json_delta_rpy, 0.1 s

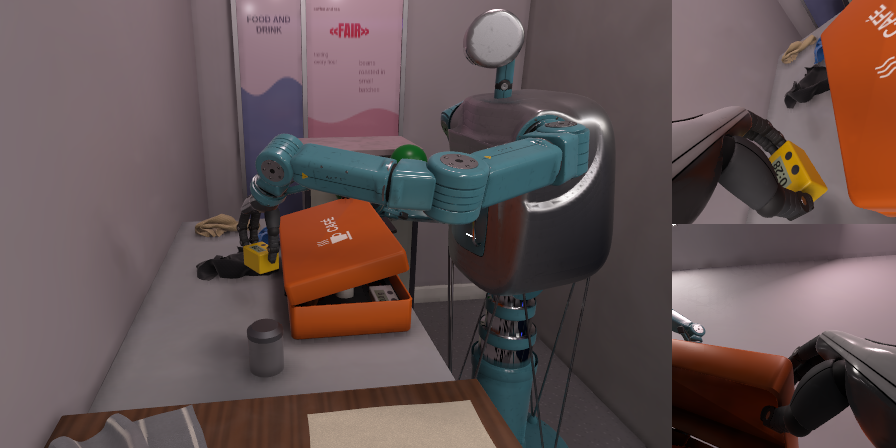R 391 -226 955, 68 71 -19, 27 -1 96, 33, tips 15 22 124, 21 70 125, 4 70 125. L 637 188 989, 1 0 -100, -50 87 -1, 57, tips 15 -10 124, 21 -82 125, 4 -82 125. Base. Camera 626 1099 1340, -14 -94 -31, -99 15 0

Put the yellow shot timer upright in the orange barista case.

{"right": {"grip": 0.19}, "left": {"position": {"x": -13.8, "y": 14.1, "z": 1.2}, "rotation": {"roll": -0.1, "pitch": -0.2, "yaw": -1.9}, "grip": 0.44}}
